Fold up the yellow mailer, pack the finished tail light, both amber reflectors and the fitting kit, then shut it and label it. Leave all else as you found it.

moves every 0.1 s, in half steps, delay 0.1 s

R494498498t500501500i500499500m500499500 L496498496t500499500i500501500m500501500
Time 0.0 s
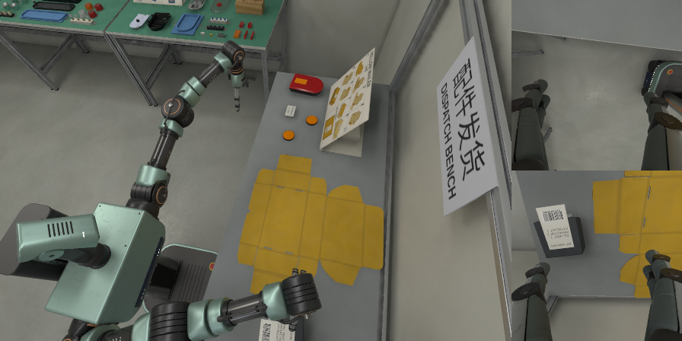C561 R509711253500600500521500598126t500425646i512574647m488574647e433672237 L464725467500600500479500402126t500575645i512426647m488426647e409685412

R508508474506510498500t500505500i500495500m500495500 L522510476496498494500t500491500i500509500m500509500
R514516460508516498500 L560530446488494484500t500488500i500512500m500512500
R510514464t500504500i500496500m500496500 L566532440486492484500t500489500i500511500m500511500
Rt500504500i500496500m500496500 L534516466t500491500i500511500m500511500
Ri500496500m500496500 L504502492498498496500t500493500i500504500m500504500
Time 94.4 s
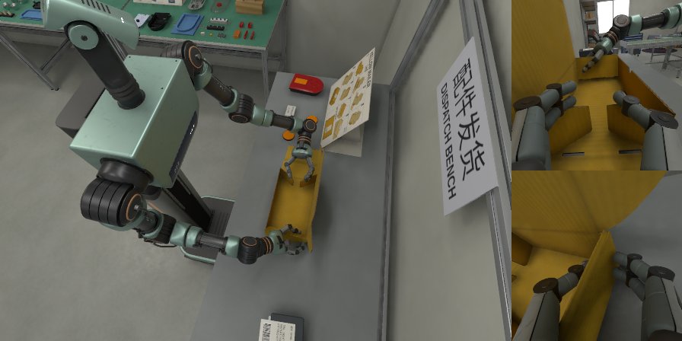C561 R519757309579554531517530406025t500487645i512529646m488529646e397712309 L522747370475511404405514526050t500531645i512465647m488463647e467703429

R492544510i500498500m500502502
R490550510
R492536510i500497501
R494518506i500494501m500499502
R498500504i500491500m500496501
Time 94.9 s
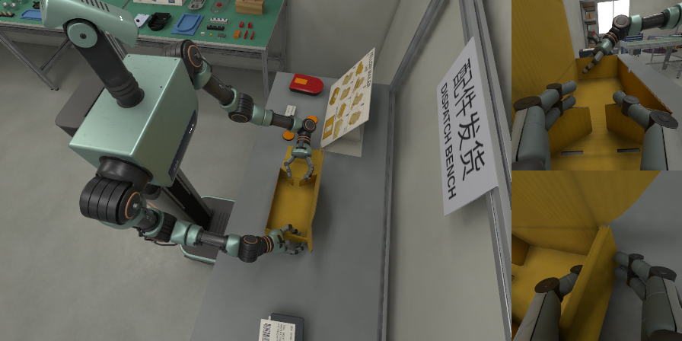C561 R518759310577557530514530406023t500491643i512532647m488532648e398712309 L522747371475511404404514526050t500531644i512465647m488463647e468703429

R500486502i500487498m500493499
R500486502
Ri500494498m500497498
R500492504i500493497
Rm500498497
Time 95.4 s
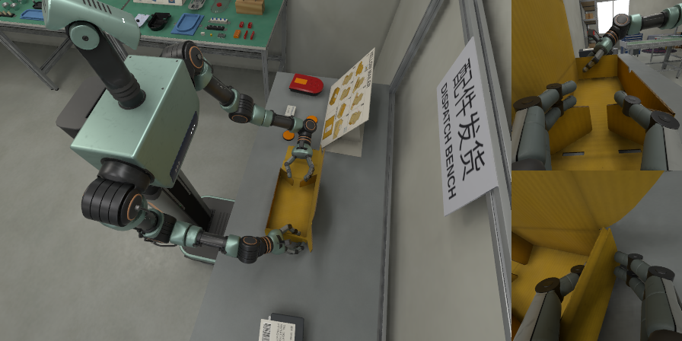C561 R518757310577555531516530406023t500491644i512531648m488532648e397712309 L522747371475511404405513527052t500533645i512465647m488464647e467704429

R500496502i500490497m500496497
Rt500506499i500488498m500494498
Rt500517491i500486497m500492499
Rm500491500
Ri500486498m500492501
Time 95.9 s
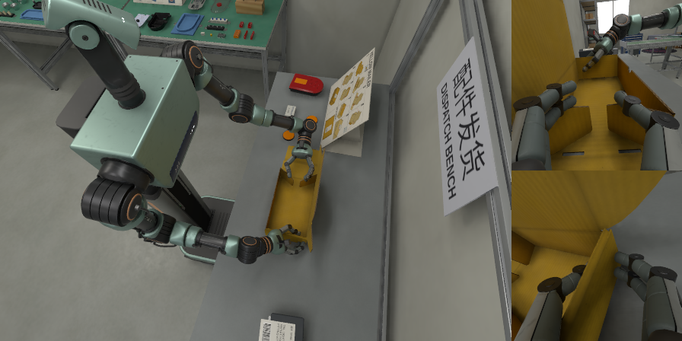C561 R518757310578554532517531406020t500494643i512531646m488531646e397712309 L522747371475511404405514527052t500533645i512465647m488464647e467703429

Rm500493502
hold
Rm500491501
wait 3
R500508502
R498518504
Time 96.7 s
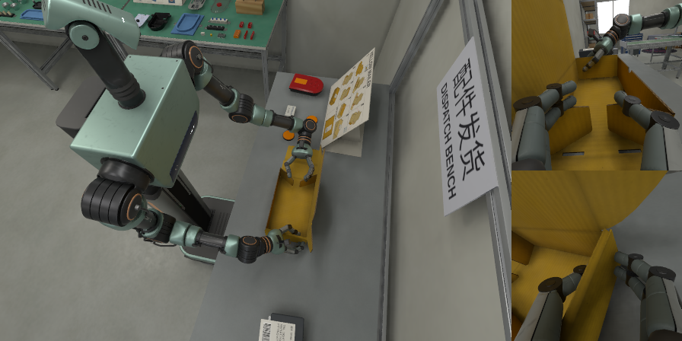C561 R518757310578555531516530406019t500495643i512531647m488531648e397712309 L522747371475511404405513527052t500533645i512465647m488464647e467703429

R496526504
R494536506
R492546508i500496499m500499498
R490554508i500495499m500501497
Ri500492499m500502498
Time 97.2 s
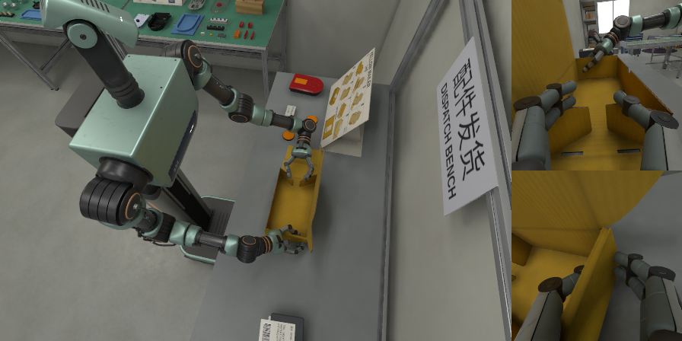C561 R518758310579554530515529406017t500497641i512530647m488531648e397711310 L522747371475511404404514526051t500532645i512465647m488463647e467703429

R490548504i500487499m500497498
Rm500492498
Ri500486498m500488498
hold
hold
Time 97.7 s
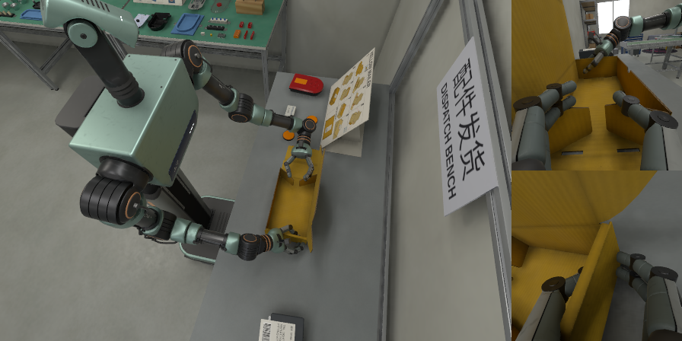C561 R518759310578556528512531406013t500503637i512533647m488534646e398712311 L522747371475511404404514526050t500531644i512465647m488463647e467703429

R488542502494482492500i500490499m500493501
R488544502486478490500i500487499m500493502
R486546500480474488500i500487499m500493502
R486548498480476488500m500491501
R486552496480476488500i500484498m500489500
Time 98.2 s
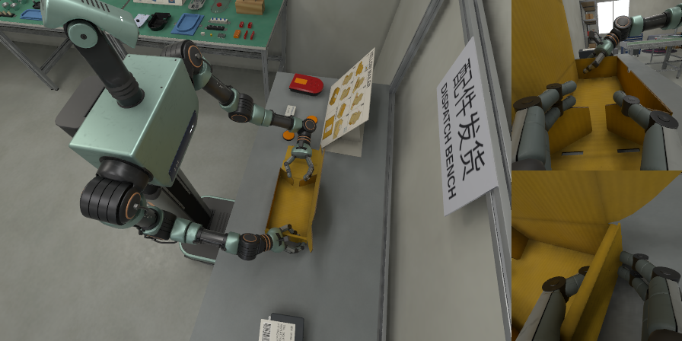C561 R518759311578555529520522405015t500505637i512538647m488537648e397712311 L522747371475511404405514526051t500531645i512465647m488463647e467703429

R484554494480476488500
R482556492484482490500
hold
R482552490498494498500
R482544490502496498500
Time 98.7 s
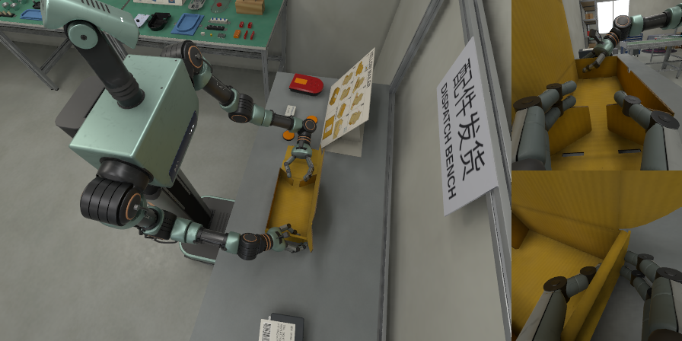C561 R518758312578555530529511405018t500507635i512544647m488540649e397711312 L522747371475511404405513527052t500533645i512465647m488463647e467703429

R484534490504498498500
R484526492506496498500
R484524494i500481498
Ri500484498m500490499
Rm500491500
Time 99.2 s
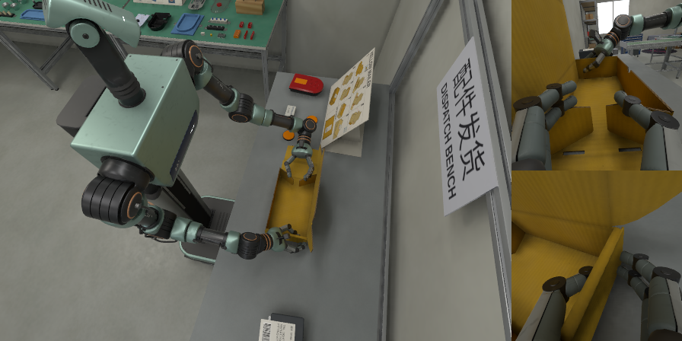C561 R518759311578557528523515404015t500505637i512538648m488535649e397711312 L522747371475511404405514526051t500533645i512465647m488465647e467704429

Ri500485499
R486522498i500486499m500490500
R488518498508492496500
R490512496512496498500
R490506496516498498500
R492500496520498500500 L494514500
